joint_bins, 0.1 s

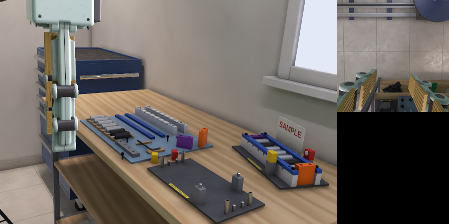R joints 38 38 114 -2 29 -28, 570 -434 247, -2 -1 -100, 14 99 -1, 70. Torso joints 264. Base. Camera 421 -951 429, 55 79 -27, 83 -56 6

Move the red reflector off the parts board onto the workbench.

121 132 124 127 128 140 52 128 128 128 128
